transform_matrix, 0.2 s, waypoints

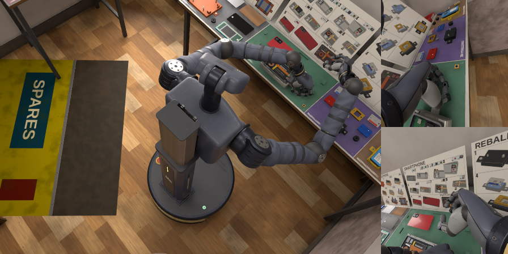R 670 -156 962, 4 83 -56, 100 -6 0, 10, tips 18 29 106, 18 65 108, 7 44 74, -10 40 66, -22 39 59. L 544 -162 802, -12 -6 -99, -47 88 0, 5, tips 18 -32 106, 18 -60 108, 7 -44 66, -10 -41 59, -21 -40 55. Base. Camera -410 -322 2164, 30 27 -92, 72 -69 4
right matrix: 0.035 0.998 0.044 0.670 0.554 -0.056 0.830 -0.156 0.832 -0.005 -0.555 0.962; gripper: 0.010; thumb: 0.018 0.029 0.106; index: 0.018 0.065 0.108; middle: 0.007 0.044 0.074; ring: -0.010 0.040 0.066; little: -0.022 0.039 0.059
left matrix: -0.877 -0.466 -0.118 0.544 -0.462 0.885 -0.060 -0.162 0.132 0.002 -0.991 0.802; gripper: 0.005; thumb: 0.018 -0.032 0.106; index: 0.018 -0.060 0.108; middle: 0.007 -0.044 0.066; ring: -0.010 -0.041 0.059; little: -0.021 -0.040 0.055
base: 0.000 0.000 0.000

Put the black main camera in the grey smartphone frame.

right thumb: 0.018 0.029 0.107; index: 0.018 0.064 0.108; middle: 0.007 0.044 0.073; little: -0.021 0.039 0.059
left matrix: -0.877 -0.466 -0.118 0.544 -0.462 0.885 -0.060 -0.161 0.132 0.002 -0.991 0.821; gripper: 0.002; thumb: 0.017 -0.034 0.105; index: 0.018 -0.056 0.106; ring: -0.010 -0.042 0.059
